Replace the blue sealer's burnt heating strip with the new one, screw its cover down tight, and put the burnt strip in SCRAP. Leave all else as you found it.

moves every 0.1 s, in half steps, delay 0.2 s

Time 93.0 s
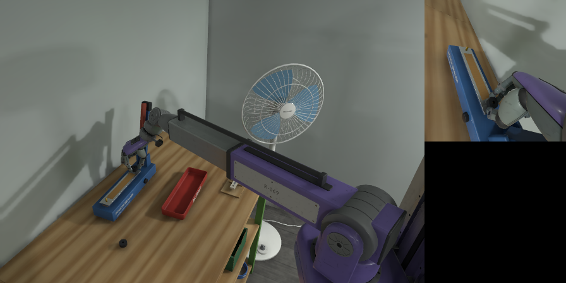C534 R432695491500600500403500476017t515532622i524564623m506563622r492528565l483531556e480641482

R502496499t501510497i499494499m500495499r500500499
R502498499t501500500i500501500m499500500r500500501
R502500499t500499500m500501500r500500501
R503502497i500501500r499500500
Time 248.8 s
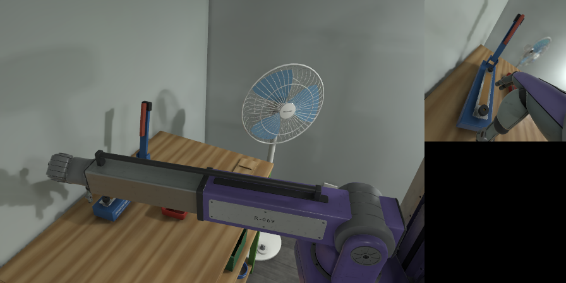C534 R416684448499599514555488583093t515490622i524604619m506605623r491532578l482532570e433634409

R507468492521470501500
R507468492521470501500
R507468489523470500500
R510468487523468500500
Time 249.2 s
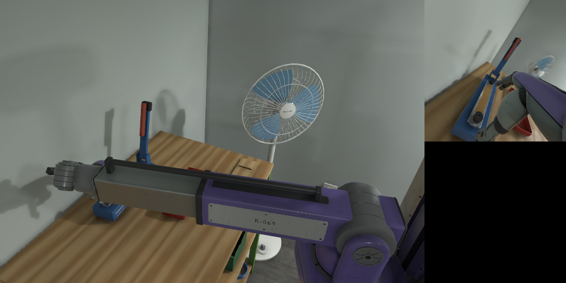C534 R416677447495596529536475590093t515490622i524604619m506605623r491532578l482532570e442633401

R510470487520470499500
R513470487520470499500
R511472486521470501500
R515472483523468500500
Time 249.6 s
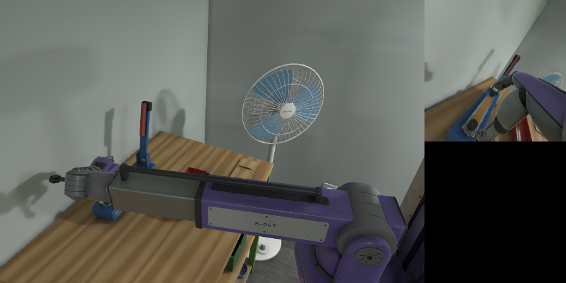C534 R417671445488591541515461591093t515490622i524604619m506605623r491532578l482532570e452633394

R515474480523470500500
R516478479520470499500
R518482478520470499500
R520482476521468501500
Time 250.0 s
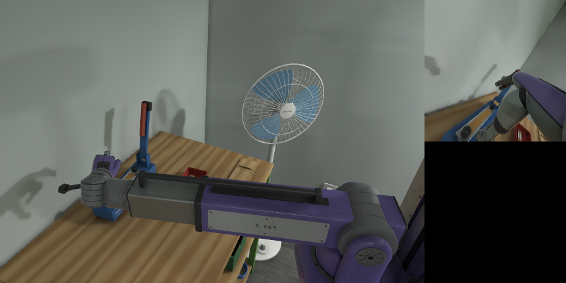C534 R419664442479584551496447585093t515490622i524604619m506605623r491532578l482532570e464634389

R520484474521468501500
R521488472521470501500
R521494472520470499500
R523498471520470499500
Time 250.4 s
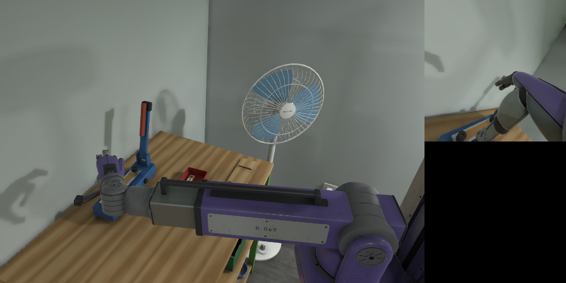C534 R422660437468576556478436574093t515490622i524604619m506605623r491532578l482532570e477636386

R521498472520470499500
R520502476517474499500
R515502483513480500500
R508502491
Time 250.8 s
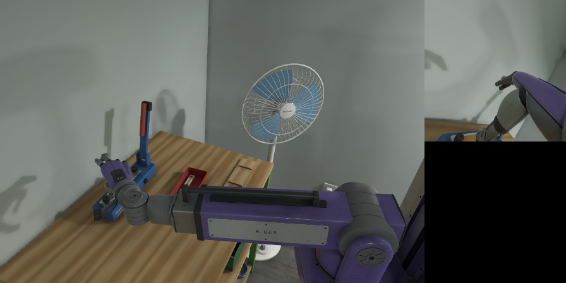C534 R426659431456568559463426557093t515490622i524604619m506605623r491532578l482532570e490641384

hold
hold
hold
R504500502
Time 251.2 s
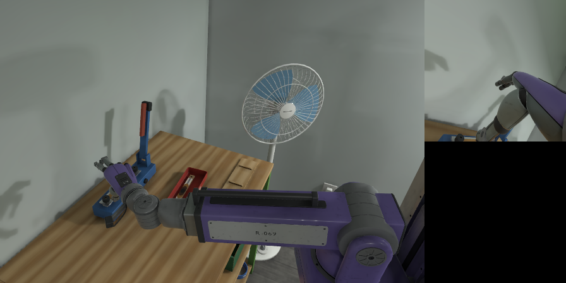C534 R427659428451564559459423549093t515490622i524604619m506605623r491532578l482532570e495643383

hold
hold
R503502503
hold
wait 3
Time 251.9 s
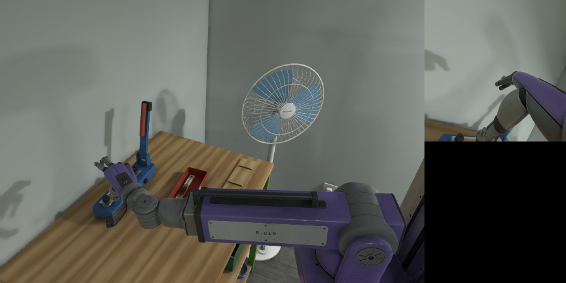C534 R427659429451564559459424549093t515490622i524604619m506605623r491532578l482532570e495643384

hold
hold
hold
hold
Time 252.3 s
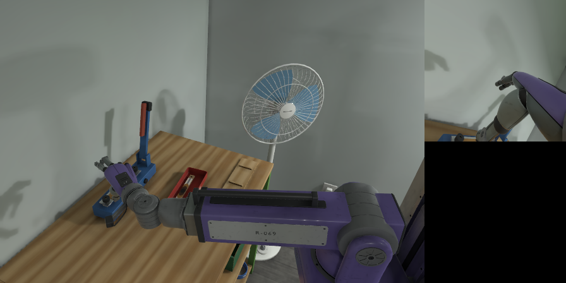C534 R427659429451564559459424549093t515490622i524604619m506605623r491532578l482532570e495643384

hold
hold
hold
hold
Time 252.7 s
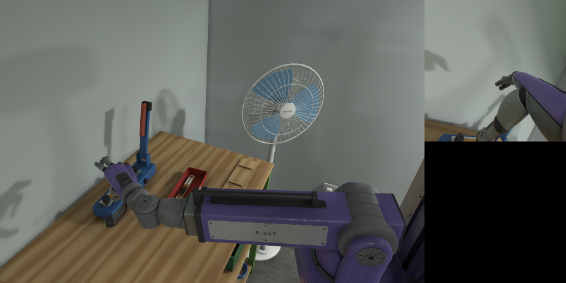C534 R427659429451564559459424549093t515490622i524604619m506605623r491532578l482532570e495643384

done
